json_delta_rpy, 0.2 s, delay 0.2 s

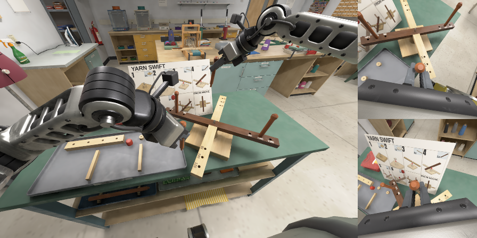R 578 -269 287, 58 35 -73, 52 -85 0, 13. L 332 -76 210, 26 -57 -78, -91 -41 0, 13. Base. Head -13 43. Camera 121 -18 462, 72 -16 -68, -22 -98 0

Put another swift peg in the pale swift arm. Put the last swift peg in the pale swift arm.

{"right": {"position": {"x": 2.9, "y": -26.1, "z": -32.6}, "rotation": {"roll": 0.0, "pitch": 0.1, "yaw": -0.9}, "grip": 0.00}, "left": {"position": {"x": -7.9, "y": -19.6, "z": -4.7}, "rotation": {"roll": 0.1, "pitch": 0.0, "yaw": -1.3}, "grip": 0.00}}
